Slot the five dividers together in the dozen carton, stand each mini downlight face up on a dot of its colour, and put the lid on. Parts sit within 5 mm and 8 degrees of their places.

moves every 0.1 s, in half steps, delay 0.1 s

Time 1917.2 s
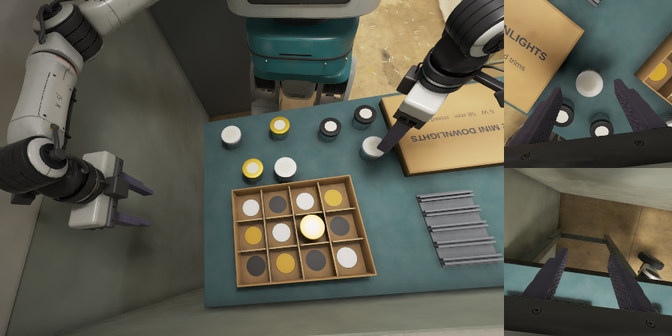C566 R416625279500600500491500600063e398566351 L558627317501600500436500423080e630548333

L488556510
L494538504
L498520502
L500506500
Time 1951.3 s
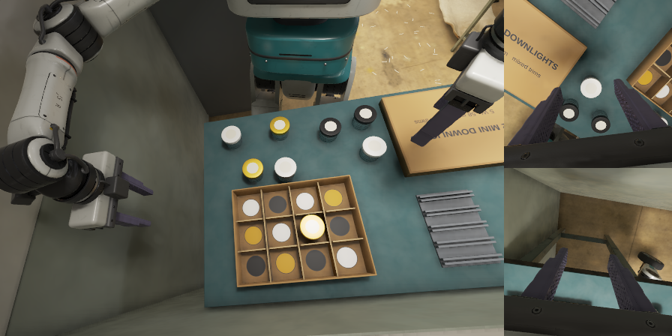C566 R416625279500600500491500600063e398566352 L567606310500600500436500423080e635546340

L492516504
L484534510
L478554518
L470572525e488502480
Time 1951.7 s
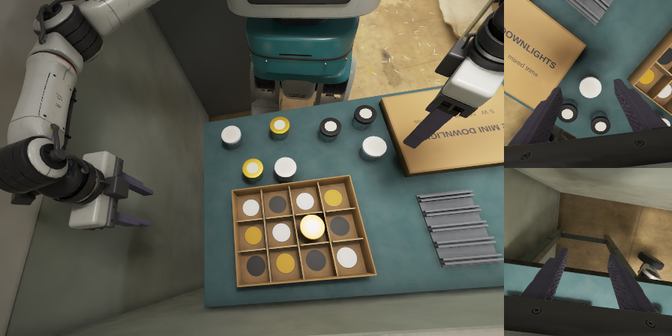C566 R416625279500600500491500600063e398566352 L564611312500600500436500423080e634546339

L466586529e482502472
L466590529e473506464
L472586524
L478574518
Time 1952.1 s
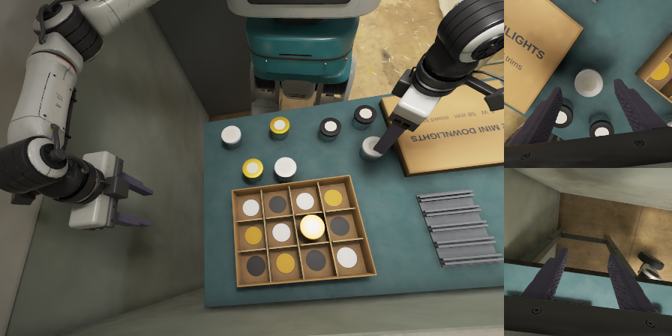C566 R416625279500600500491500600063e398566352 L557629318501600500436501423080e630547333

L486556510
L494538504
L500520502
hold
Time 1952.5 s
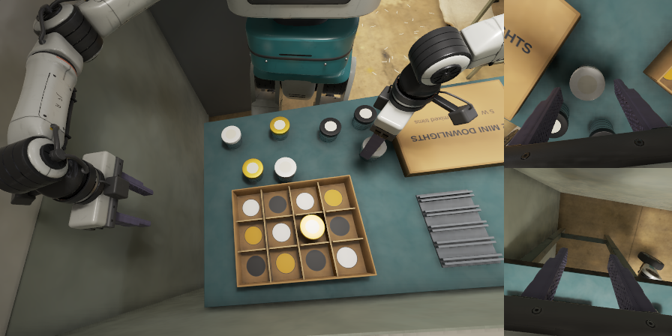C566 R416625279500600500491500600063e398566351 L555641320500600500436500423080e626550327

hold
hold
hold
L504484496
L510466490
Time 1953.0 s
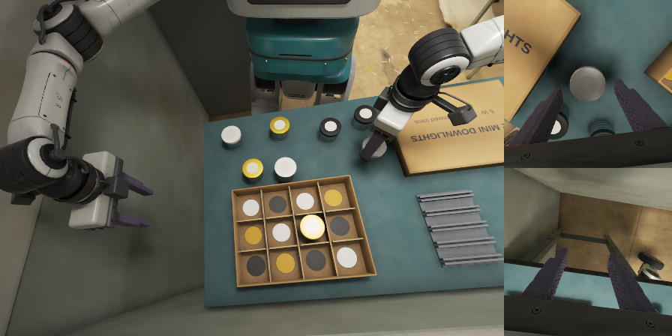C566 R416625279500600500491500600063e398566351 L555641320500600500436500423080e626551327

L518448484
L524430480e525482536
L528414476
L532406475
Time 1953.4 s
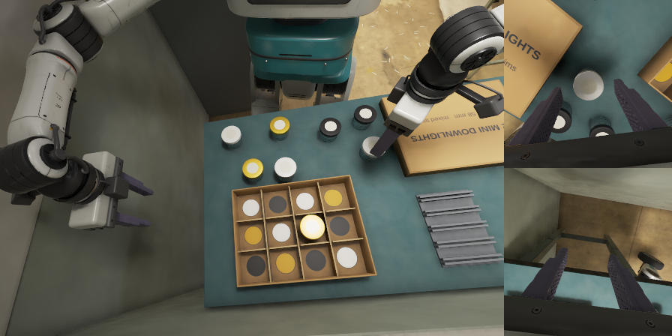C566 R416625279500600500491500600063e398566351 L559630317500600500436500423080e631549333

L530412477
L526426480
L520446484
L512464488
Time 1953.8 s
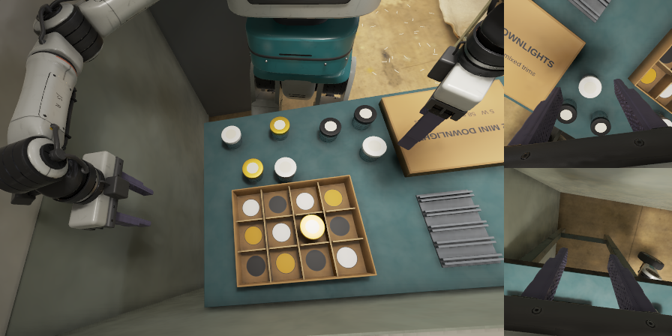C566 R416625279500600500491500600063e398566352 L565611312499600500436500423080e635547340

L506482494
L502494498
hold
hold
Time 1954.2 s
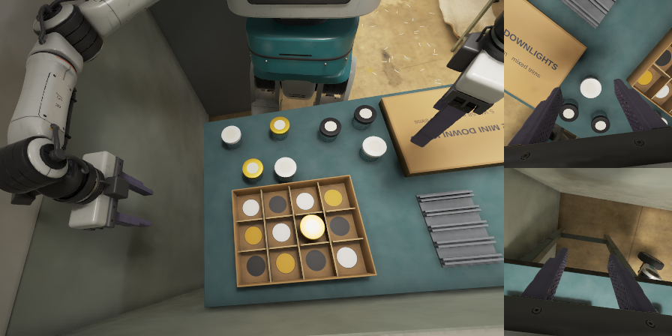C566 R416625279500600500491500600063e398566352 L566606310500600500436500423080e635546340

L494516504
L486534512e496496496
L478554518
L470568525
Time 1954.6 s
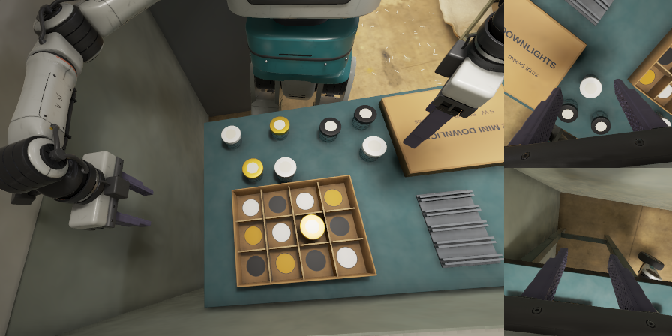C566 R416625279500600500491500600063e398566352 L564611312500600500436500423080e634546340

L466584529
L464592529
L470586525
L478574518e475508468
